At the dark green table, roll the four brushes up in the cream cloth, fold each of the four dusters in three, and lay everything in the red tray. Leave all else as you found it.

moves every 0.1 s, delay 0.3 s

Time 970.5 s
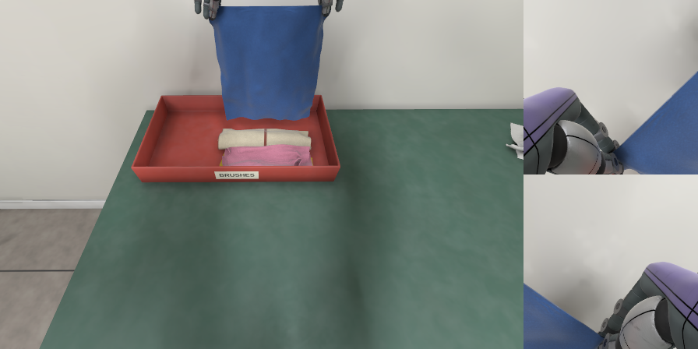C554 R532545389503598522500478598000t514543625i522548625m508550626r487547622e578498295 L474548388472594521500522402000t516453624i523446627m505458623r487453622e434500300 E500554

R501510484495500500500 L500510484495500500500
R500508484494500500500 L500507484494500500500
R500506484494500500500 L500506484494500500500e495495497
R500506483495500500500 L500507483494500500500e495495497
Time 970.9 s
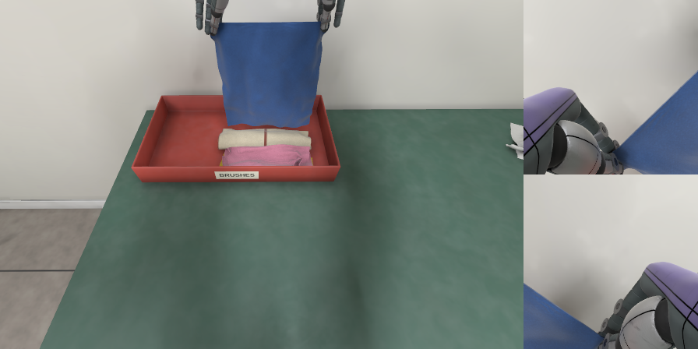C554 R532550384504598517500483599000t514543625i522548625m508550626r487547622e579498295 L474553384472595517500517402000t516453624i523446627m505458623r487453622e432501300 E500554

R500507483494500500500e504498497 L500507483494500500500e496497497
R501510483493500500500 L500510483493500500500
R500510485493500500500 L500510485493500500500
R500507486493500500500 L500507487494500500500
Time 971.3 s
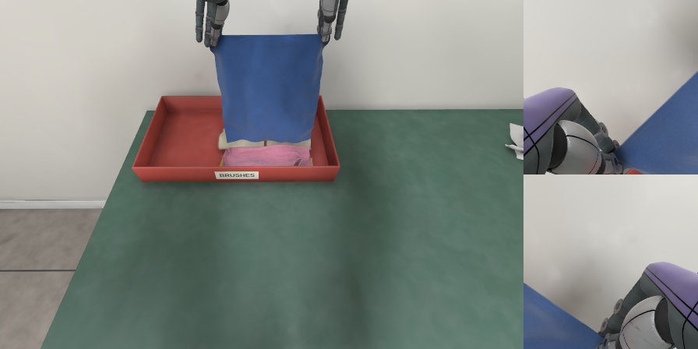C554 R532553377504599510500490600000t514543625i522548625m508550626r487547622e581498293 L474556377473596509500509400000t516453624i523446627m505458623r487453622e430500299 E500554

R500512486492500500500 L500512486493500500500
R500513487493500500500 L500513486492500500500
R500513487493500500500 L500513486492500500500
R500513486492500500500 L500513487492500500500
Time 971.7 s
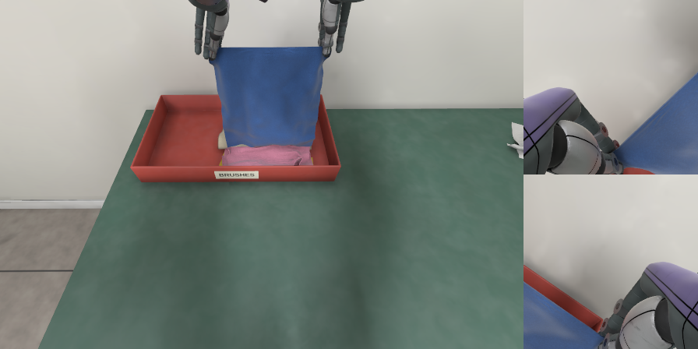C554 R532557369503600498500502600000t514543625i522549625m508550626r487547622e583497292 L474559369472596499500499400000t516453624i523446627m505458623r487453622e428499298 E500554

R500513487492500500500 L500513487493500500500
R500513488493500500500 L500513487493500500500
R500514487493500500500e500502501 L500514487492500500500
R500513487492500500500e499501501 L500513488492500500500
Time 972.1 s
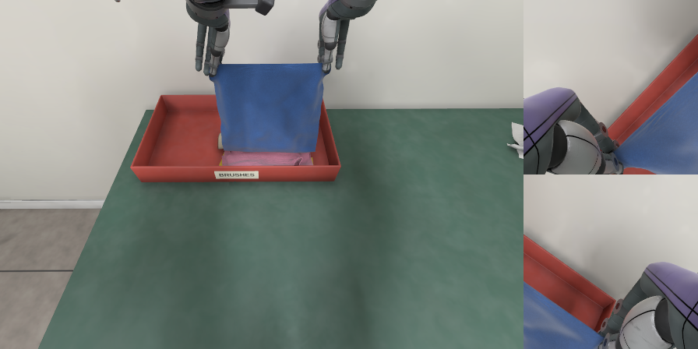C554 R532562363503599488500512599000t514543625i522549625m508550626r487547622e584499292 L474565363472595489500488401000t516453624i523446627m505458623r487453622e428501299 E500554

R500514487492500500500 L500514488492500500500
R500514488492500500500 L500514487493500500500
R500514488493500500500 L500514487493500500500
R500513488493500500500 L499514488492500500500
